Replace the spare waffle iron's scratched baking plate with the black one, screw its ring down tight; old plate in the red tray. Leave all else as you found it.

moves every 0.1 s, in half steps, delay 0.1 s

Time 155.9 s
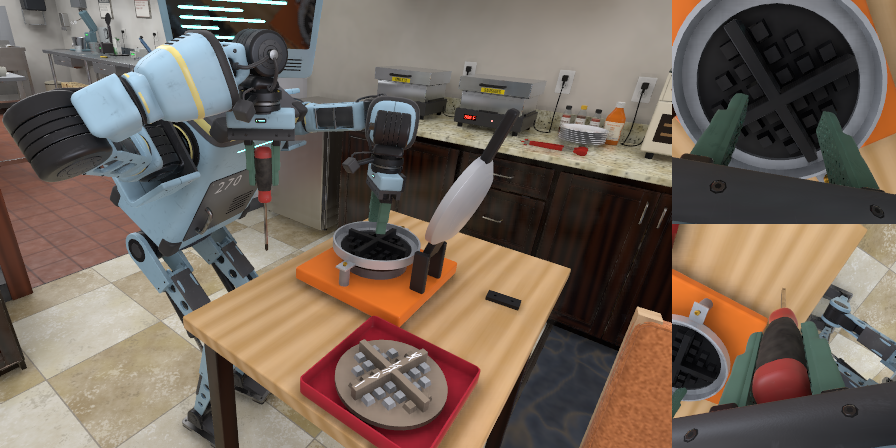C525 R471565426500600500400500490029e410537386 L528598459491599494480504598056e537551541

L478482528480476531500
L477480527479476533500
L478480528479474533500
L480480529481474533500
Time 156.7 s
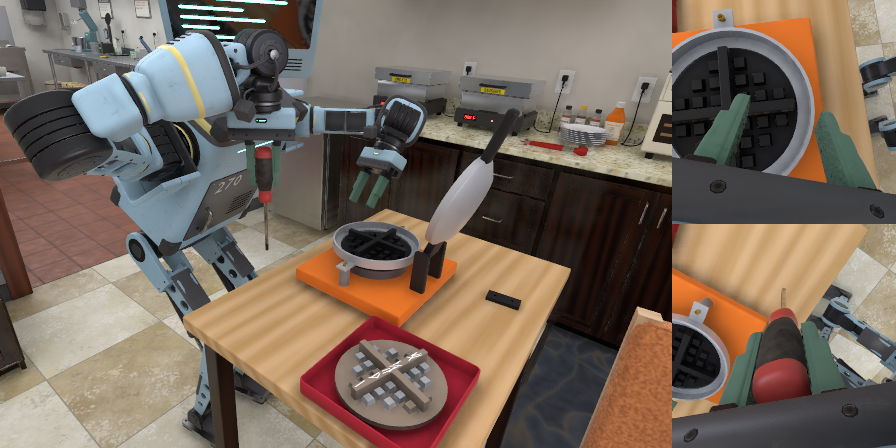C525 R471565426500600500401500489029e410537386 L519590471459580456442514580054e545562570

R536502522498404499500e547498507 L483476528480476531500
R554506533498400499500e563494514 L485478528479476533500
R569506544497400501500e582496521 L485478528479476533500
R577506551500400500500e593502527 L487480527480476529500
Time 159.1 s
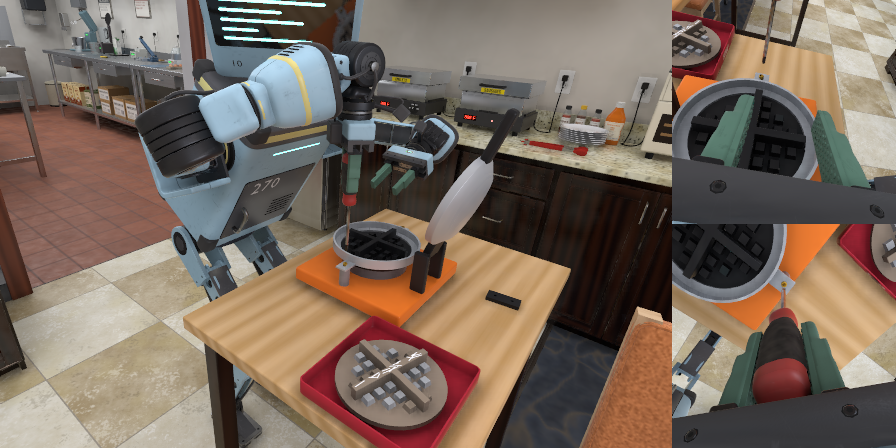C525 R510567433499600500524500403029e445537396 L531580469441539429423500564049e579576582

hold
hold
hold
hold
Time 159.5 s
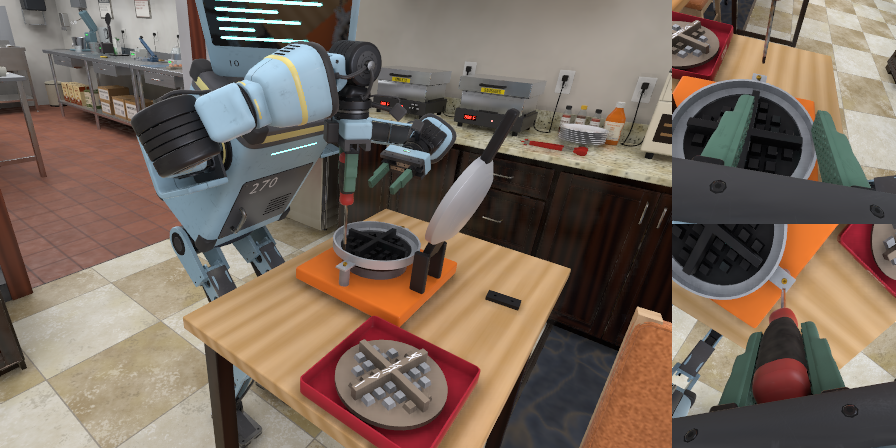C525 R509567433500600500524500403029e445537396 L530580470442539429423500563049e579576582

R500502500
R504512500499500502500
R507522498500500504500
R507526498
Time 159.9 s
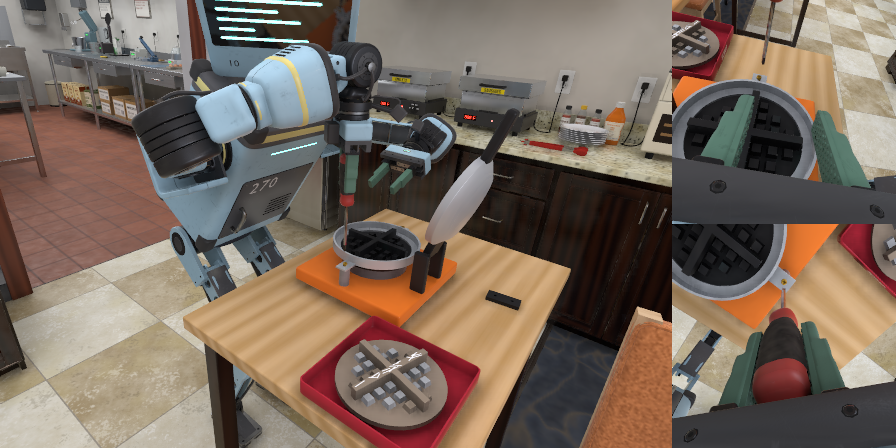C525 R509568433499600500524500403029e446538396 L530580470442539429423500563049e579576582

R504524500
R500518500
R500510500
R500506500
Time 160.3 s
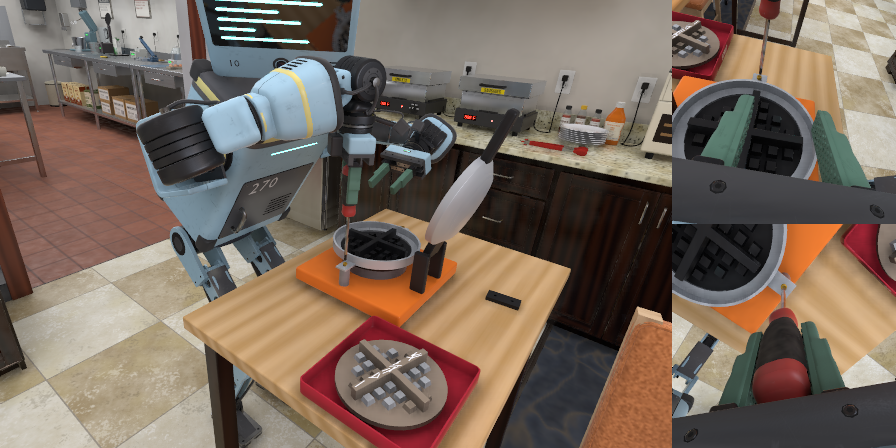C525 R510574433498600500524501403029e446540395 L530580470442539429423500563049e579576582

R500506500
R500508500
R500510500500504500500
R500510500500528500500
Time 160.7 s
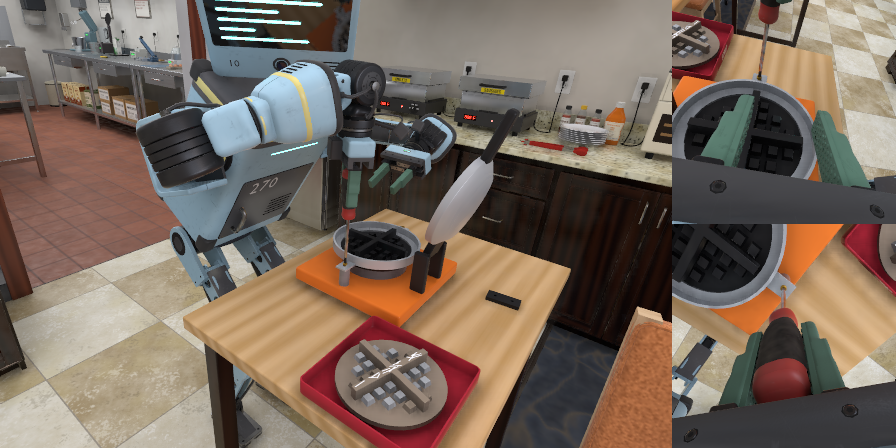C525 R510575432498600500524501403029e446541395 L530580470442539429423500563049e579576582

R500510500500556500500e493488502
R500510500502584501500e490482503
R500510500502604501500e489488500
R500510500502612501500e491490501
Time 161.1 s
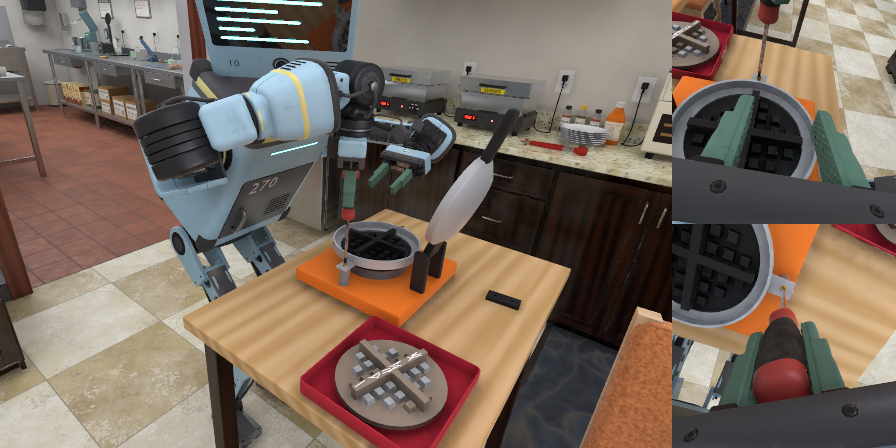C525 R510575433499600501476500403029e445538395 L530580470442539429423500563049e579576582

R500510500502612501500e489486502
R500510500502614501500e489486502
R500510500502614501500e488480504
R502510501502614501500e490480505
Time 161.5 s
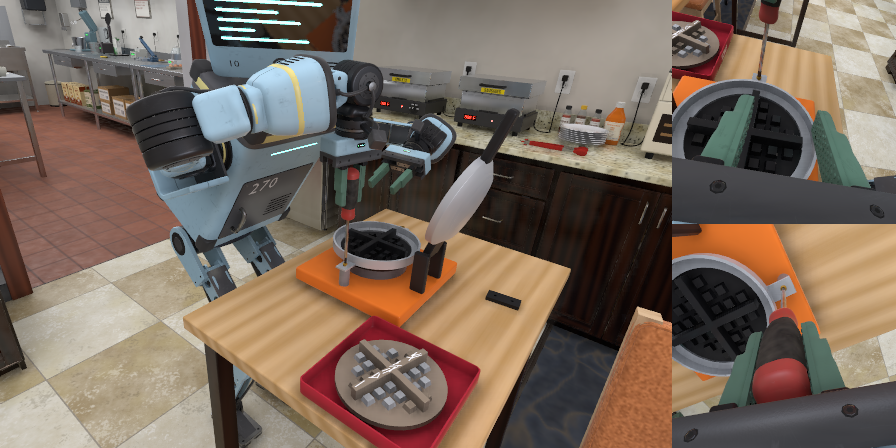C525 R510575433500600502411501454029e442534396 L530580470442539429423500563049e579576582

R502510501502614501500e492482505
R503510499502614501500e492484505
R501510498502612501500e491480507
R501510498502612501500e491480507
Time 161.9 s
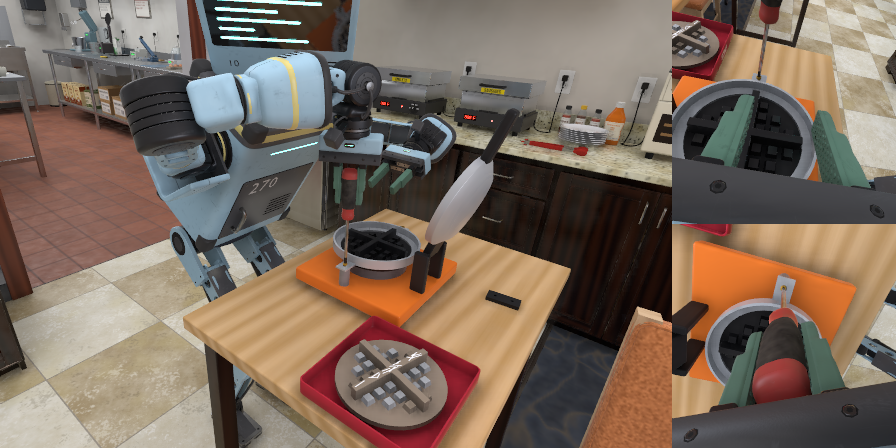C525 R510575433501600502407501536029e440529398 L530580470442539429423500563049e579576582

R500510500500614500500e493480508
R501510498500614500500e494478510
R501510498502614501500e495476513
R501510498502614501500e497476514
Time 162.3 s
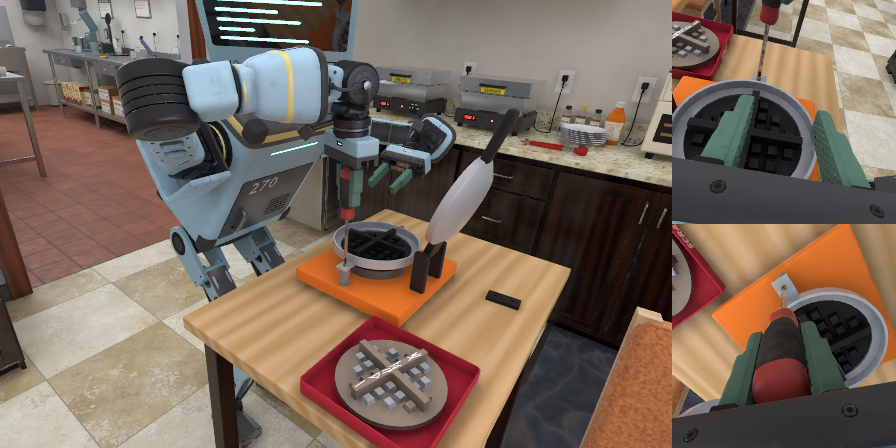C525 R510575433503600500465501594029e438524400 L530580470442539429423500563049e579576582

R501510498502614501500e497476514
R501510498502614501500e498474516
R501510498501614503500e500474517
R501510498501614503500e499472519
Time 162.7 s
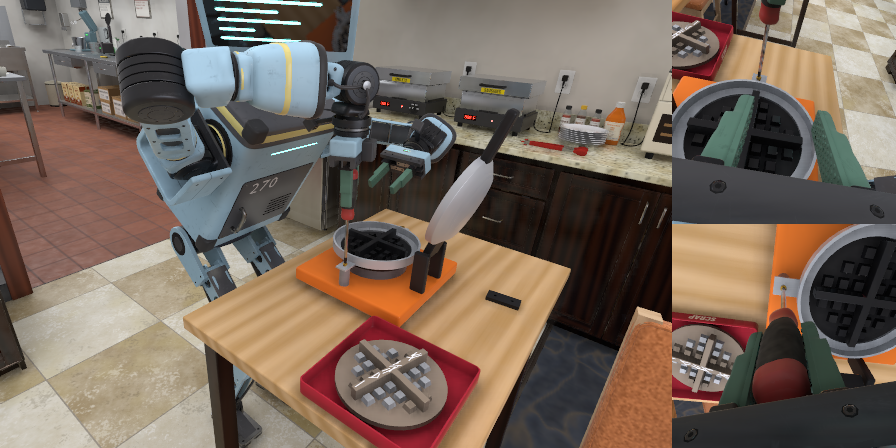C525 R510575432502600499548500588029e437518404 L530580470442539429423500563049e579576582

R499510497502612501500e498478516
R499508497502608501500e500492506
R499504497502602501500e506506496
R499500497499570502500e506514490
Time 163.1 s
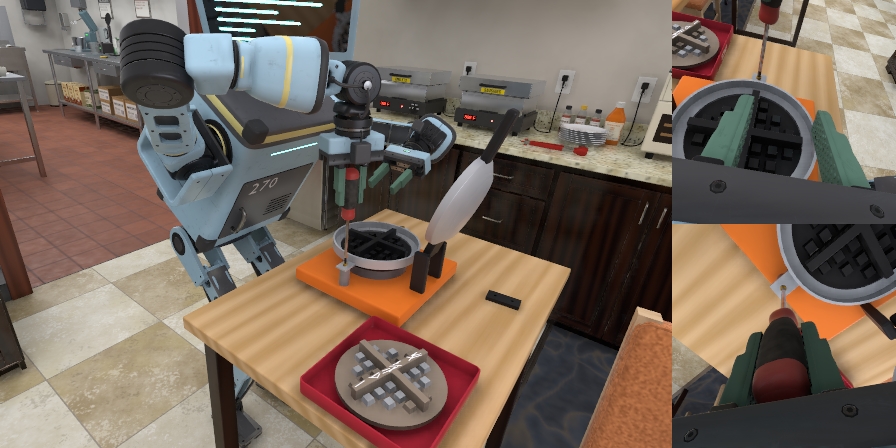C525 R510575432500600498597500525029e437515405 L530580470442539429423500563049e579576582

R498496499499526502500
R498494499500466500500
R500494500498414499500
R500498500498388499500
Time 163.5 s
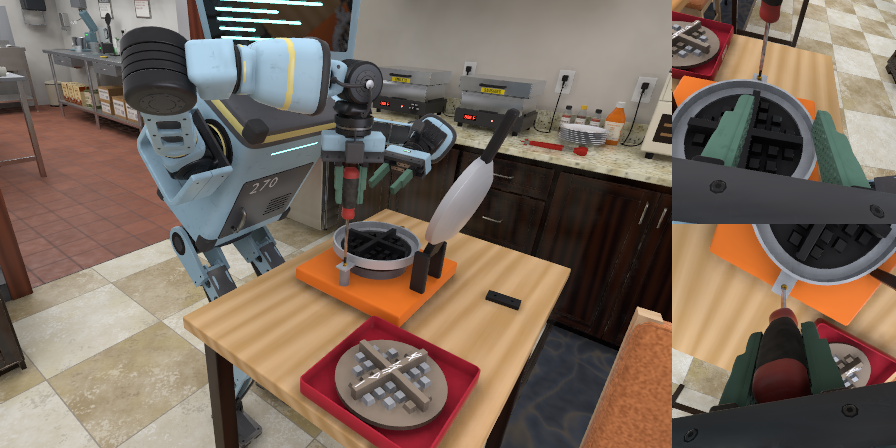C525 R510574432500600498597500525029e438519403 L530580470442539429423500563049e579576582

R502498501500382500500e506530483
R502500501500382500500
R499500502498382499500e507526488
R499500502498382499500
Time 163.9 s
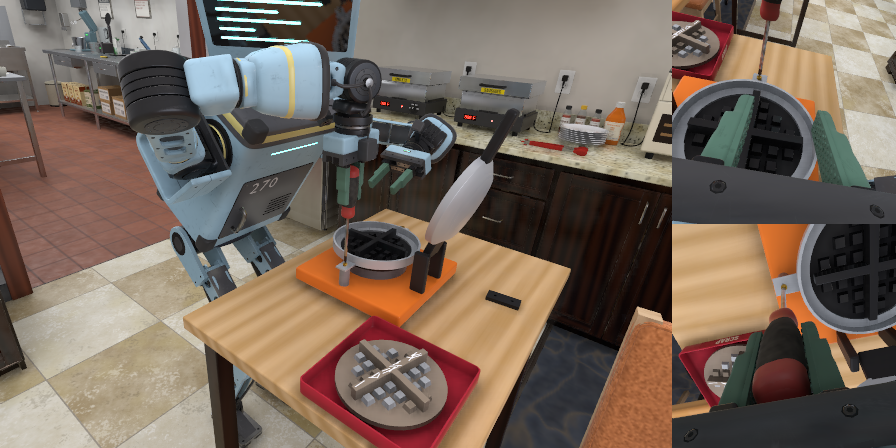C525 R510574432502600499542500591029e439526399 L530580470442539429423500563049e579576582

R500500500498382499500e506524490
R500500500497382501500
R499498502497382501500e509520493
R499500502500382500500
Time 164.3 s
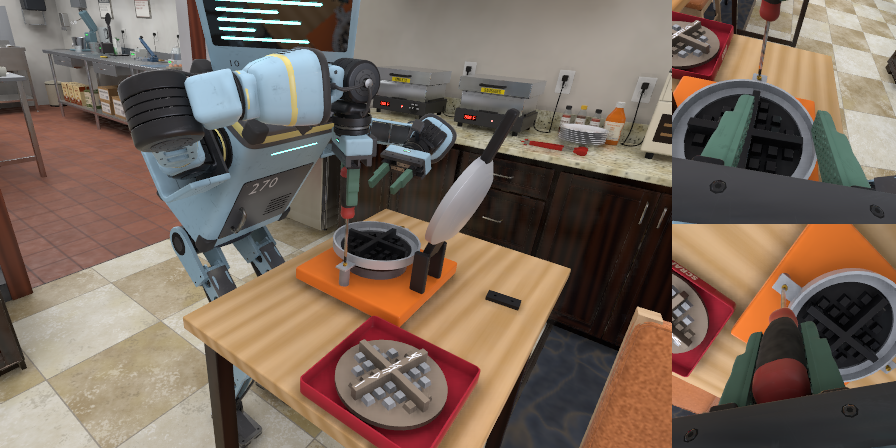C525 R510574432502600500466501594029e440530397 L530580470442539429423500563049e579576582

R499500502500382500500e509524493
R500502500498382499500
R500500500498382499500e510520495
R500500500500382500500
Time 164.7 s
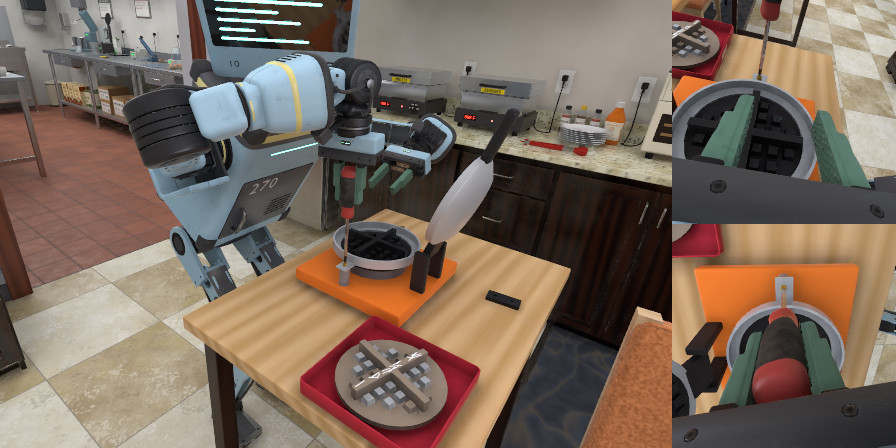C525 R510574433501600502402501521029e443536395 L530580470442539429423500563049e579576582

R500500500500382500500e511516498
R500500500498382499500
R500498500498382499500
R500500500498382499500e513518499
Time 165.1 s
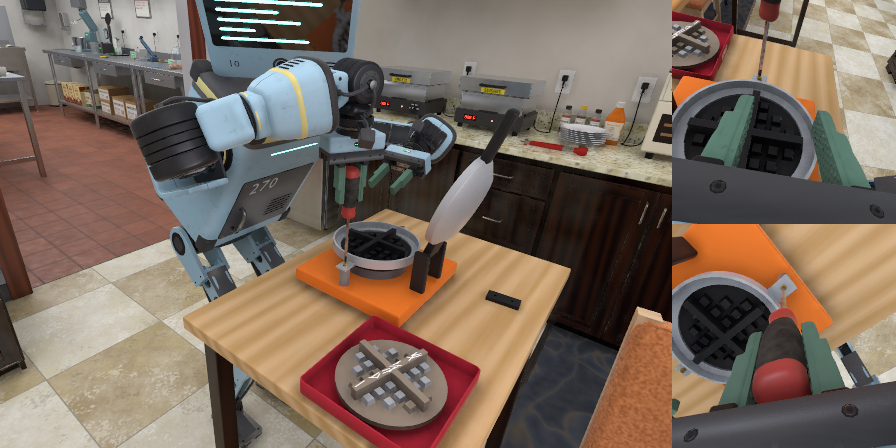C525 R510574433499600502422501437029e446541395 L530580470442539429423500563049e579576582

R501500498498382499500
R498500499497382501500e511514500
R500500500499384502500
R500500500500422500500
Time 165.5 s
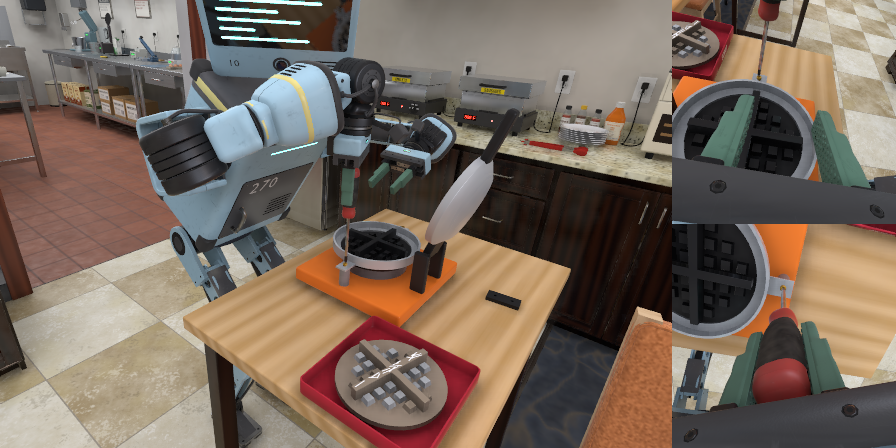C525 R510574432498600500489500401029e448544395 L530580470442539429423500563049e579576582

R500500500500470500500
R500500500500494500500
hold
hold
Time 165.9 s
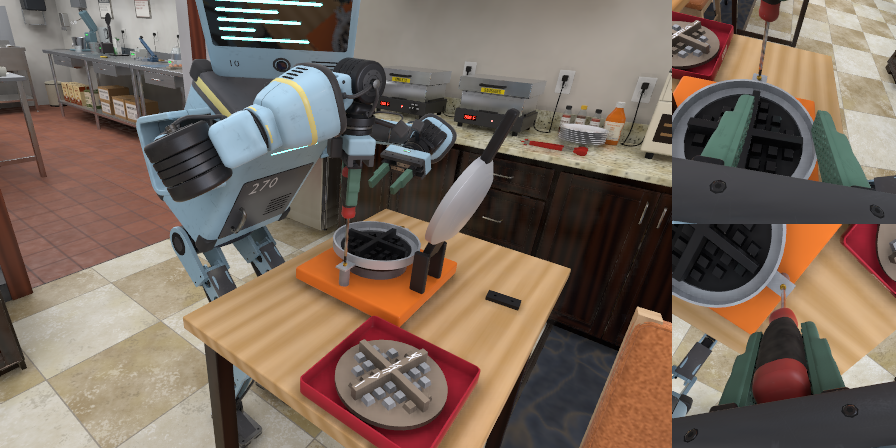C525 R510574433498600500524500403029e449546395 L530580470442539429423500563049e579576582

Re496492500
R500500500
R500502500e493484502
R500506500e491484501
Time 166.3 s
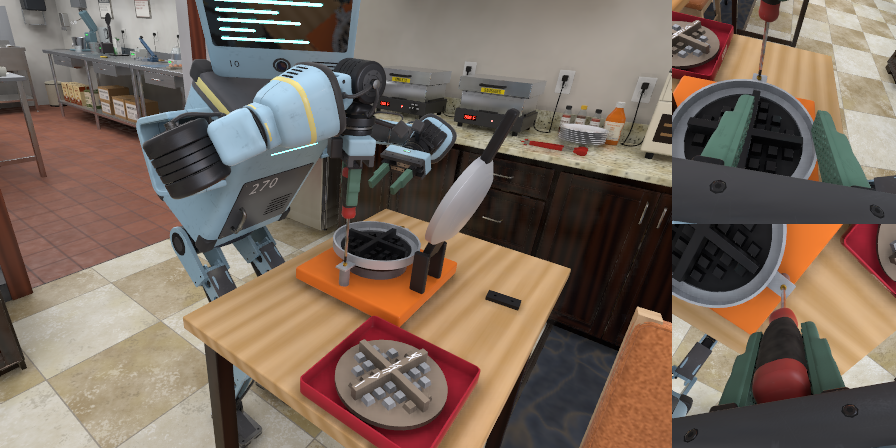C525 R510574433498600500524500403029e448544395 L530580470442539429423500563049e579576582

R500506500
R500510500502502501500
R500510500502522501500
R502510501500550500500
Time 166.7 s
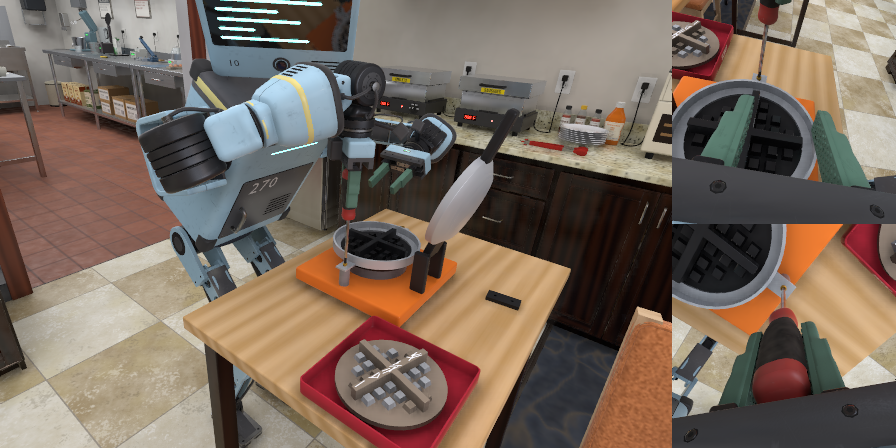C525 R510575433498600500517501402029e447543395 L530580470442539429423500563049e579576582

R502510501502578501500e491488501
R502510501502600501500e487486499
R500510500502610501500e487488499
R500510500500614500500e487488499
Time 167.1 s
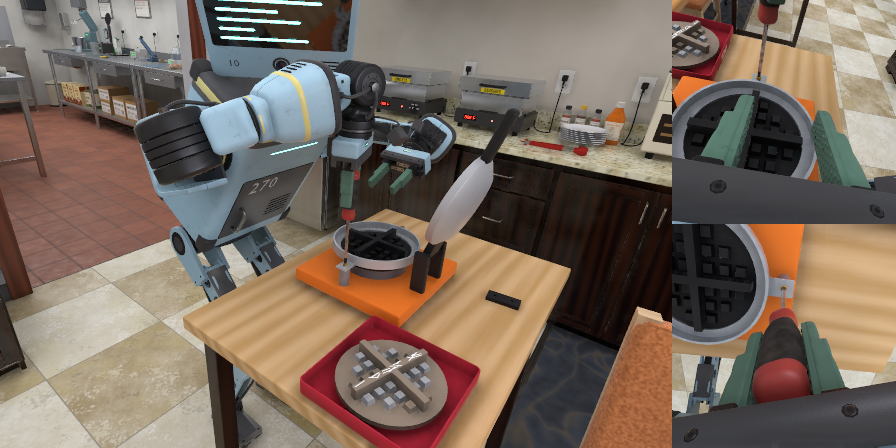C525 R510575433498600501460501408029e446540395 L530580470442539429423500563049e579576582

R502510501500614500500e487484501
R502510501502614501500e489484502
R502510501502614501500e489486502
R502510501500614500500e489486502
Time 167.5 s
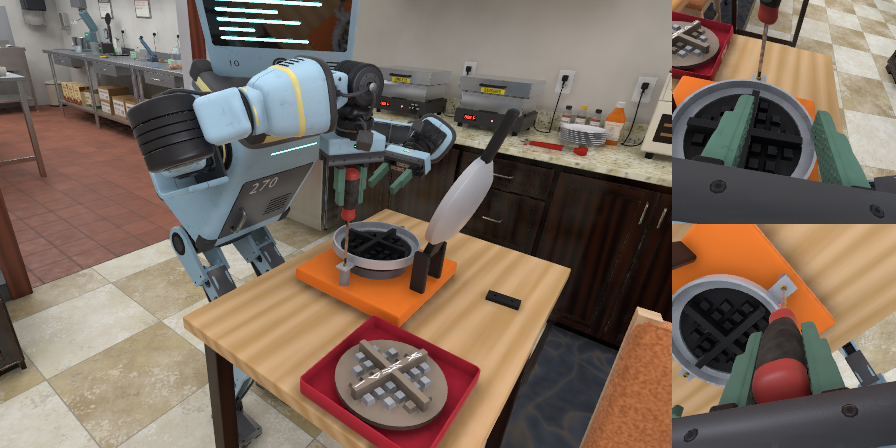C525 R510575433500600502405501470029e443536396 L530580470442539429423500563049e579576582

R502510501500610500500e492494499
R501510498503606499500e494496500
R501510498503606499500e490488503
R503510499500610500500e492482505
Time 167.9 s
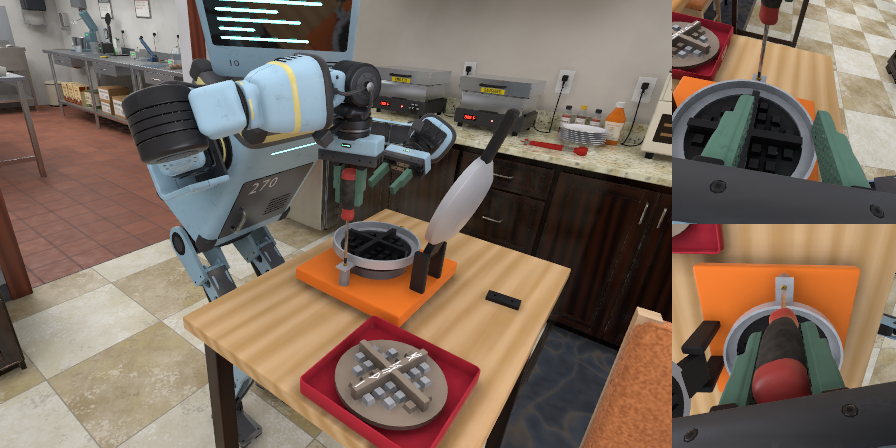C525 R510575433502600502418501557029e441532396 L530580470442539429423500563049e579576582

R503510499500612500500e495482507
R503510499500614500500e495478509
R501510498500614500500e495478509
R501510498500614500500e495480509
